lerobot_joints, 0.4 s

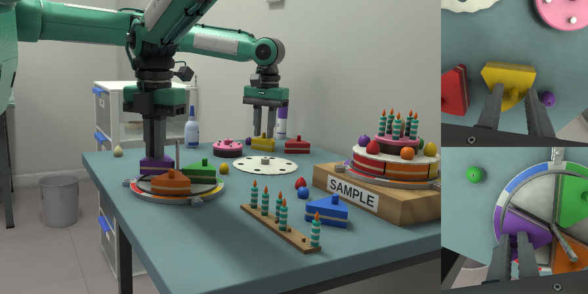R joints 106 29 -115 130 -90 68 53, 396 -82 64, 0 0 -100, 71 -70 0, 9. L joints 87 21 -96 66 90 -83 82, 727 127 43, -1 0 -100, -60 80 1, 27. Torso joints 560. Camera 248 -854 260, 33 91 -23, 94 -34 3
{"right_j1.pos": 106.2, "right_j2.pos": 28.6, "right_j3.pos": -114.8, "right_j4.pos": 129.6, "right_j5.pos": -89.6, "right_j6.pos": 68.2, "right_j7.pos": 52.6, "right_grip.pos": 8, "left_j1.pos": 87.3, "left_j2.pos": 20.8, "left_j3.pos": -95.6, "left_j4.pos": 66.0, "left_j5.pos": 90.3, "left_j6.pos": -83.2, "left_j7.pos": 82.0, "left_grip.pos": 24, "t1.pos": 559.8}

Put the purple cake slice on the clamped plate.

{"right_j1.pos": 105.6, "right_j2.pos": 27.9, "right_j3.pos": -116.2, "right_j4.pos": 129.4, "right_j5.pos": -91.2, "right_j6.pos": 66.9, "right_j7.pos": 53.2, "right_grip.pos": 0, "left_j1.pos": 87.2, "left_j2.pos": 20.7, "left_j3.pos": -95.7, "left_j4.pos": 65.9, "left_j5.pos": 90.2, "left_j6.pos": -83.1, "left_j7.pos": 81.9, "left_grip.pos": 24, "t1.pos": 559.7}
